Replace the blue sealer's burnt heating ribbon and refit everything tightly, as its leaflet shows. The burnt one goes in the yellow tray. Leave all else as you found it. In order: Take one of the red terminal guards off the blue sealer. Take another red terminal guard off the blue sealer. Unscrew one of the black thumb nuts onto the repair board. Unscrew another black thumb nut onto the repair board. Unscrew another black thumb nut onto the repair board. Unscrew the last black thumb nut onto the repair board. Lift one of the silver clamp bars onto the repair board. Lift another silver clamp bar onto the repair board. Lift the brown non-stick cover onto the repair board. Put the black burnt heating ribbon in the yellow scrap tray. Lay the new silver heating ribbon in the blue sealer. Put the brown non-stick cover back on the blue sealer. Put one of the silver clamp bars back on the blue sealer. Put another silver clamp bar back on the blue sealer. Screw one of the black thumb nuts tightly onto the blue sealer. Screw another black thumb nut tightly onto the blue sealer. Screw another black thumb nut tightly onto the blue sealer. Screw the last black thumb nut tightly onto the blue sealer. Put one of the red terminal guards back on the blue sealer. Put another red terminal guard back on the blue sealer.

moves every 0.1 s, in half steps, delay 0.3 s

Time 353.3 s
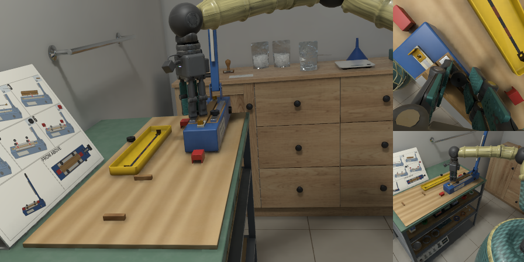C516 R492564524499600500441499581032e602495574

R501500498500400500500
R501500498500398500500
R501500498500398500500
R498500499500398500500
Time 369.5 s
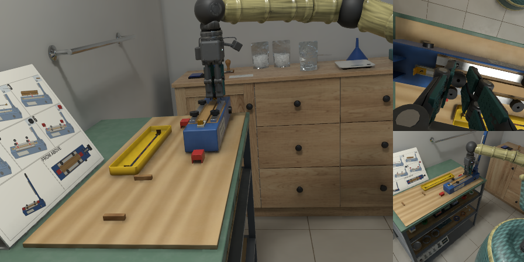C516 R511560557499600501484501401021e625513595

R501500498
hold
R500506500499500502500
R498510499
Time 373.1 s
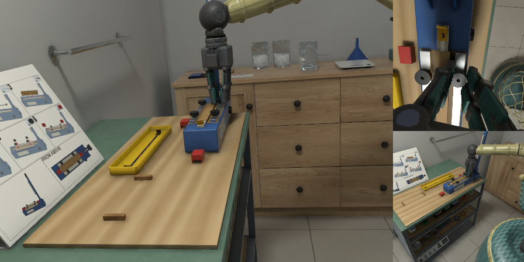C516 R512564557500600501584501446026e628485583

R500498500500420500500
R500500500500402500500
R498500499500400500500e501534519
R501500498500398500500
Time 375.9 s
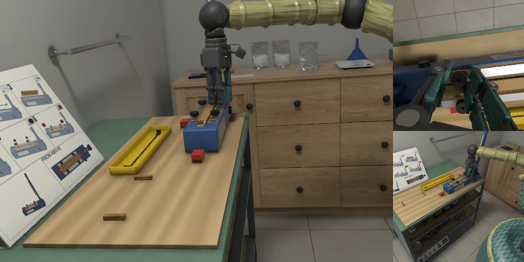C516 R512564557500600500461500408031e626513595

R500500500500538500500
R500500500500580500500e503494499
R500500500500598500500
R500500500500602500500
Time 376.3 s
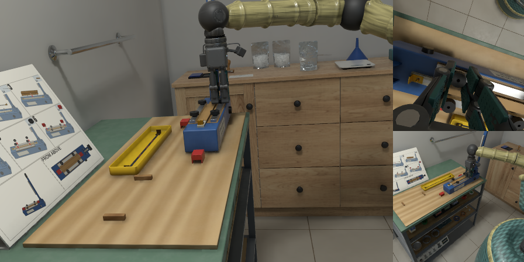C516 R512564557500600501474501403021e626513595

R500500500502602501500
R500500500502602501500e504486497
R500500500500602500500
R500500500500602500500
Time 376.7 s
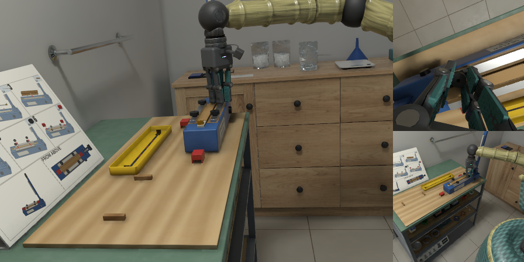C516 R512564557500600501415500448021e626510594

R500500500500602500500
R500500500500602500500e502488496
R500500500500602500500
R500500500500602500500
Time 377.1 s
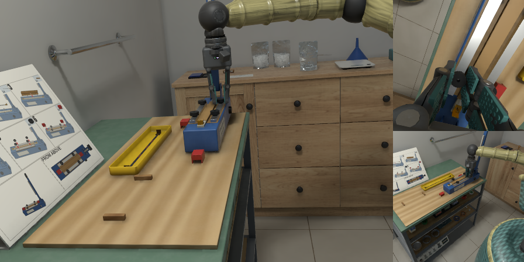C516 R512564557500600500403500523021e627507593

R501500498500600500500
R501500498500602500500
R501500498500602500500e501484494
R501500498500600500500
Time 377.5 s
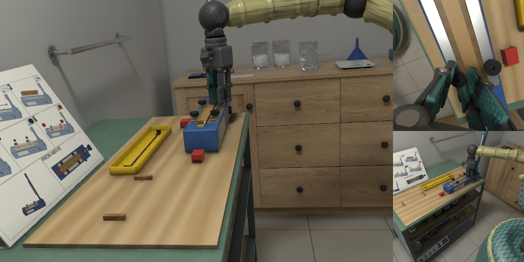C516 R512564557500600501447499585021e627503592

R501500498500602500500
R501500498500602500500
R501500498500602500500
R501500498500602500500e502482492
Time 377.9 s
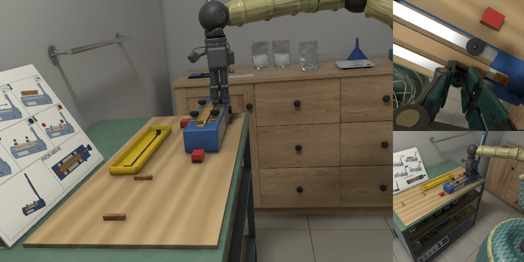C516 R512564557500600501522499598021e627499590

R501500498500602500500
R501500498500602500500
R501500498500602500500
R501500498500600500500
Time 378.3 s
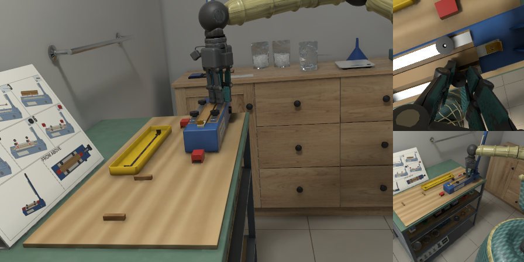C516 R512564557500600501584500554021e627494588

R501500498500602500500e499478488
R501500498500602500500
R501500498500594500500
R501500498500558500500
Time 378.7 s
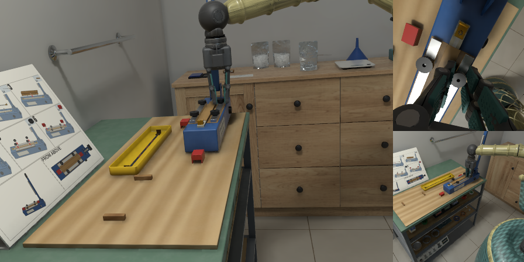C516 R512564557500600501598500479021e628488585

hold
R500500500500502500500
hold
R500500500500500500510
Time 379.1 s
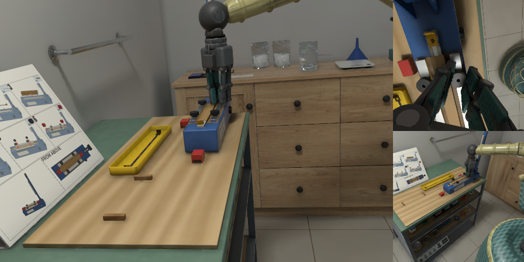C516 R512564557500600501579501439021e628484583

R500500500500502500500
R498500499500496500500
R499498497500460500500
R501498498500420500500
R500500500500402500500
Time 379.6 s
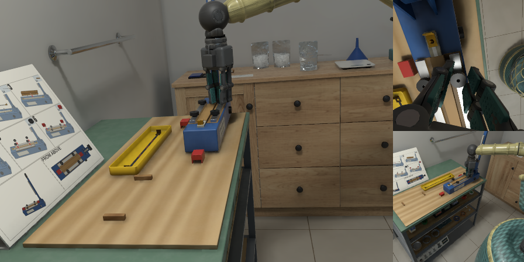C516 R512564557500600501579501438031e627484583

R500500500500398500500
R499500497500398500500e499532518
R499500497500398500500
R500500500500400500500
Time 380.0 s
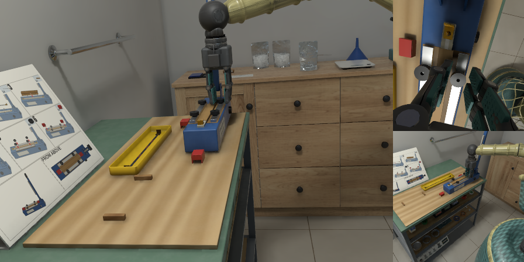C516 R512564557500600501600500493031e628489586

R501500498500398500500
R501500498500398500500
R500500500500398500500
R500500500500400500500
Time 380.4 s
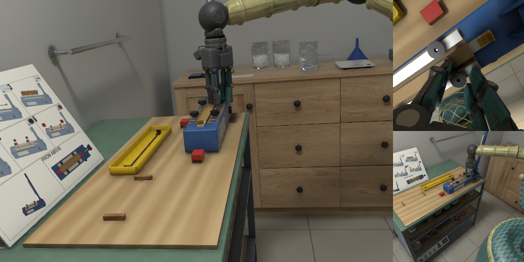C516 R512564557500600501582500558031e627494589

R500498500500398500500e499528511
R499498497500398500500
R498502499500398500500
R500500500500400500500
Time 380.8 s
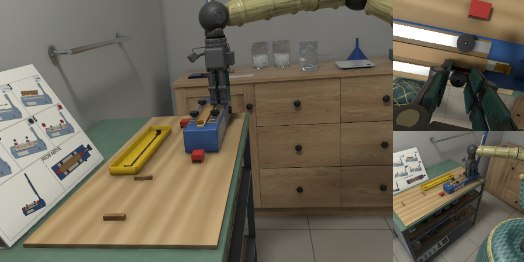C516 R512564557500600501508499600031e627500591

R501500498500400500500
R501500498500398500500
R500500500500398500500
R500500500500398500500e496522507
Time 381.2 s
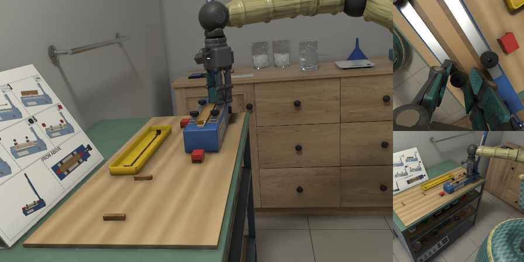C516 R512564557500600501436499577031e627505593

R499498497500398500500
R499500497500398500500
R501500498501398498500
R500500500501398498500
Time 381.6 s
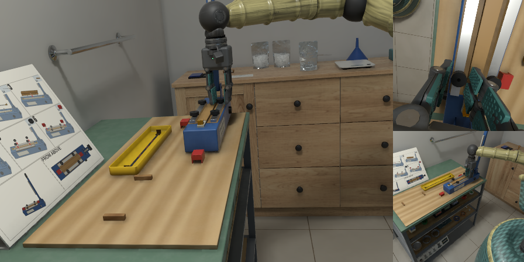C516 R512564557500600500400500509031e627509594

R498500499500400500500
R501500498500400500500e497522505
R501498498500400500500
R500500500500406500481
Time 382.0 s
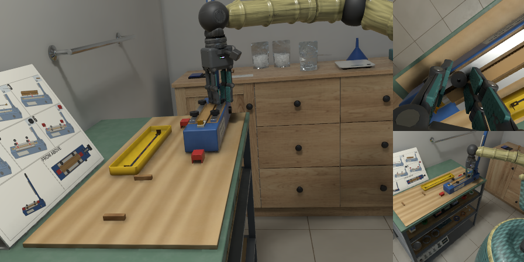C516 R512564557500600501417501444031e626511594

R498498499500440500500
R501498498500484500500
R501500498500538500500
R501500498500580500500
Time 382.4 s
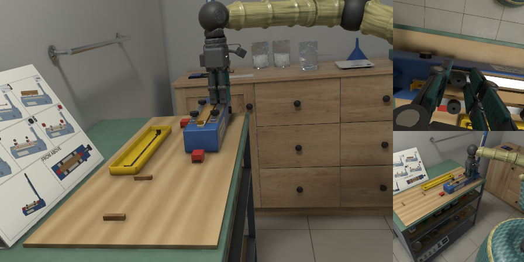C516 R512564557500600501483501401027e625515595

R501500498500598500500
R501500498500602500500e504488497
R501500498500602500500
R501500498500602500500
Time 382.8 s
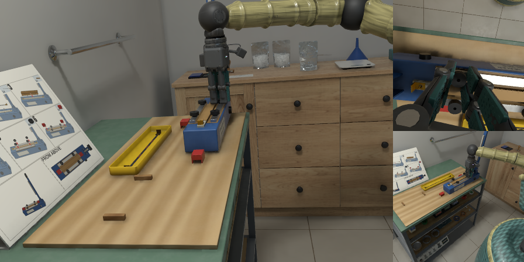C516 R512564557500600501458501409021e626513595

R501500498500602500500e502488496
R501500498500600500500
R501500498500602500500
R501500498500602500500
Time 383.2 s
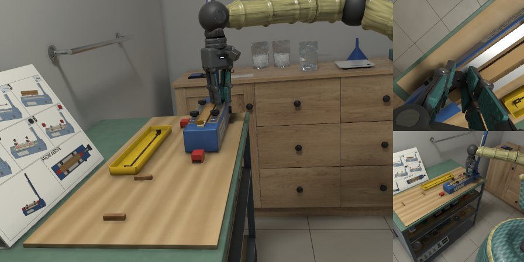C516 R512564557500600501403500475021e626509594

R501500498500600500500e500486496
R501500498500602500500
R500500500500602500500
R500500500500602500500
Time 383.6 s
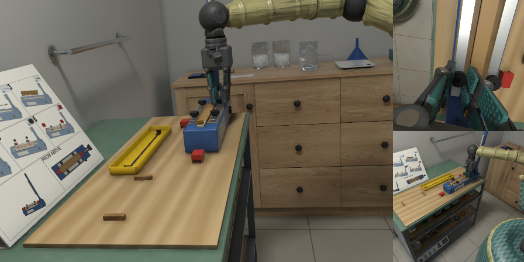C516 R512564557500600501409500541021e627506593

R500500500500602500500e501484494
R500500500500602500500
R500500500500602500500
R500500500500602500500
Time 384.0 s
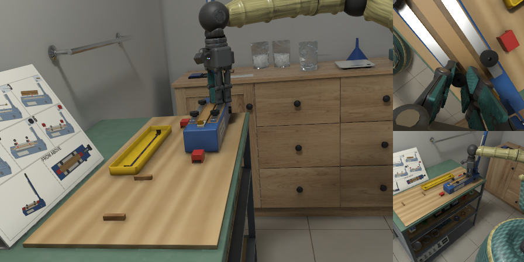C516 R512564557500600501464499593021e627502592

R500500500500602500500e499482493
R500498500500602500500
R500498500500602500500
R500498500500602500500
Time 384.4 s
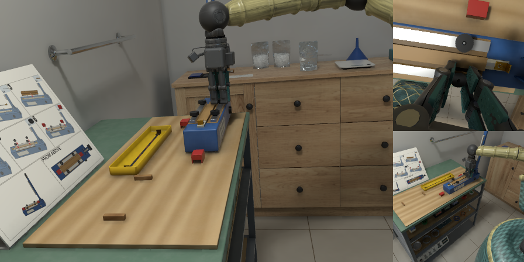C516 R512564557500600501549500587021e628497590

R500498500500602500500
R500498500500602500500e499478488
R500500500500602500500
R500498500500600500500
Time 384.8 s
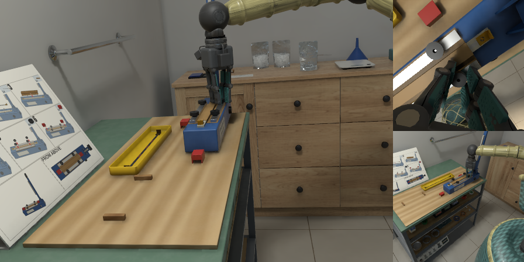C516 R512564557500600501596500528021e628491587

R500498500500594500510
R500498500500560500500
R500498500500516500500
R501500498500462500500
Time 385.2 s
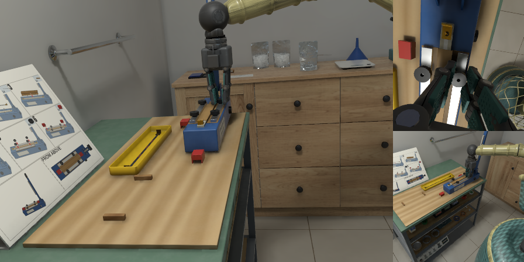C516 R512564557500600501588501453021e628486584

R501500498500420500500
R500500500500402500500e499532518
R500500500500398500500
R500500500500398500500
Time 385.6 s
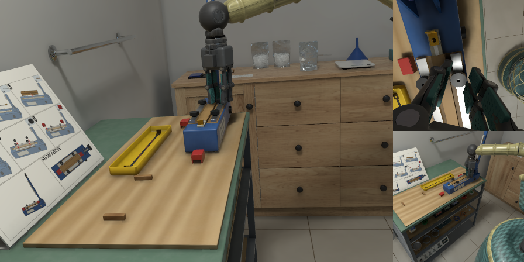C516 R512564557500600501590500456031e628487585

R499500497502398501500
R499500497502398501500
R501500498500398500500
R500500500500398500500e498530512
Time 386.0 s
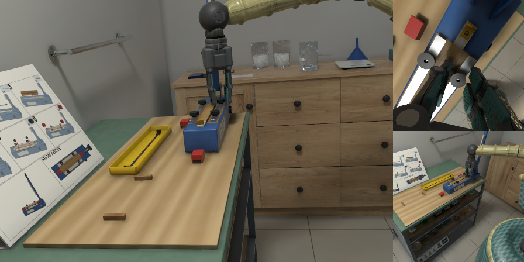C516 R512564557500600501595500532031e628493588

R500498500500398500500
R500500500501400498500
R499498497501400498500
R499500497500398500500
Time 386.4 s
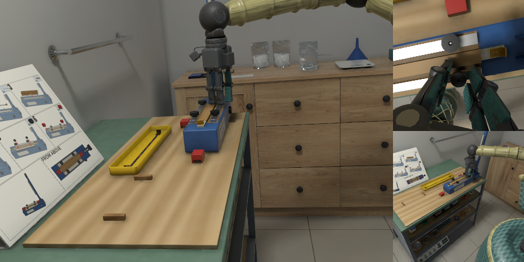C516 R512564557499600501545500589031e628499591

R500502500500398500500
R500500500500400500500
R501500498500400500500e495526509
R501498498500398500500
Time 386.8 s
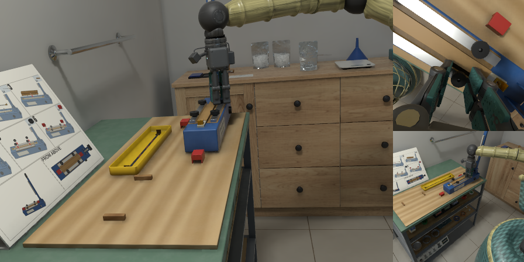C516 R512564557500600501478499598031e627502592

R500500500500398500500
R498500499500398500500
R499500497500400500500
R501500498501400498500
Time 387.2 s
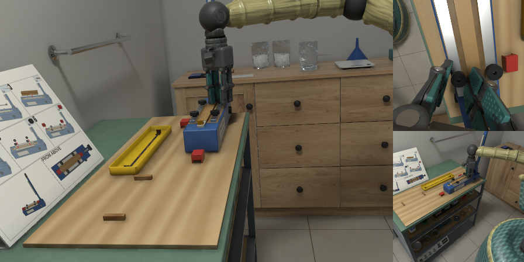C516 R512564557500600501411499546031e627507594

R500498500501398498500
R498498499500398500500e497520505
R499500497500398500500
R501502498500398500500
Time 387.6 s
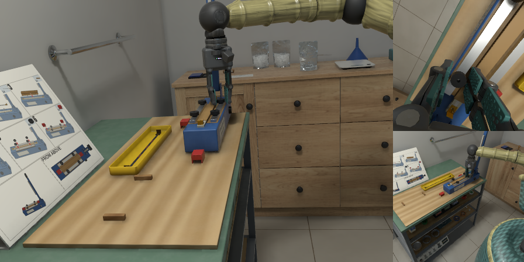C516 R512564557500600501404500471031e626510594

R500498500500400500500
R500500500500408500482
R500500500500440500500
R501500498500476500500
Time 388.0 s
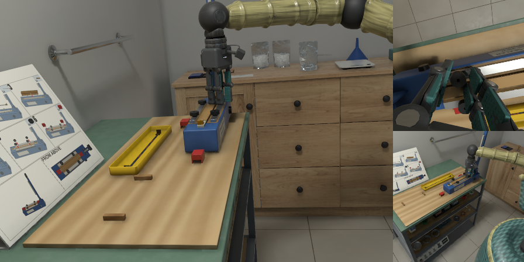C516 R512564557500600501445500417031e626513595

R501498498
hold
hold
hold
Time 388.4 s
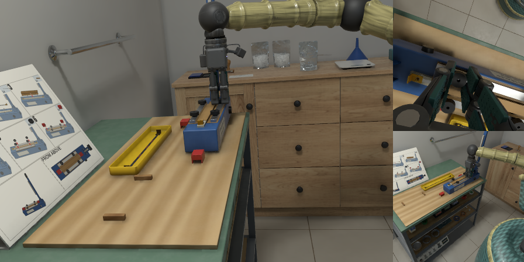C516 R512564557500600500488500401021e626515596

R501498498500500500490
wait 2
R501498498500544500500e498500499
R501498498500586500500
R501498498500600500500
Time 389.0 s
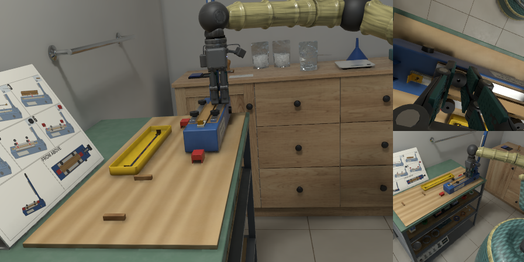C516 R512564557500600500488500401021e626515596

R501498498500602500500
R501498498500602500500
R501498498500602500500e497490496
R501498498500600500500
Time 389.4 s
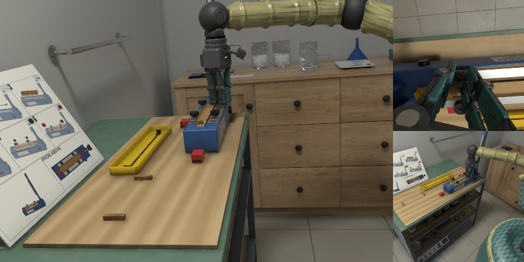C516 R512564557500600500440500420021e626513595

R501498498500602500500
R501498498500602500500
R501498498500602500500
R501498498500602500500
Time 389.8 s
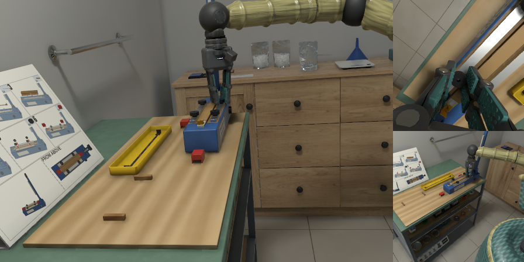C516 R512564557500600501401500485021e626510594

R501498498500602500500e500486496
R501498498500600500500
R500498500500600500500
R500498500500602500500
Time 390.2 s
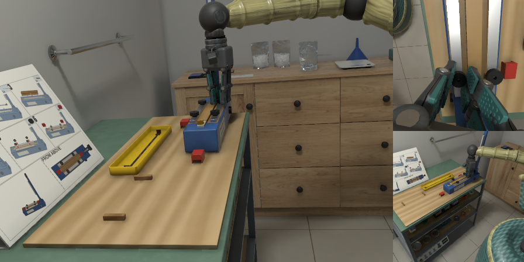C516 R512564557500600501425499567021e627505593

R500498500500604500500
R500498500500602500500e501484494
R500498500500602500500
R500498500500600500500
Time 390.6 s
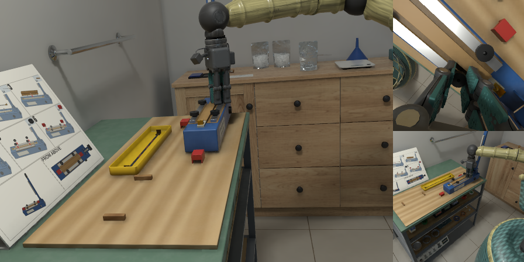C516 R512564557500600501493499600021e627500591

R500498500500602500500
R500498500500602500500
R500498500500602500500e501478489
R500498500500602500500
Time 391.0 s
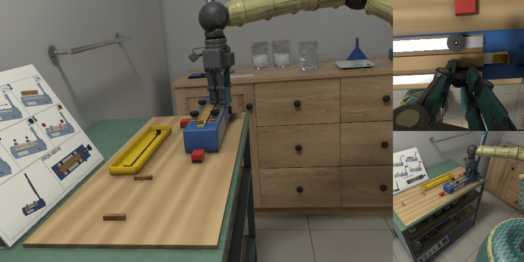C516 R512564557500600501565499576021e627496589

R500498500500604500500
R500498500500594500500e501478489
R500496500502558501500
hold
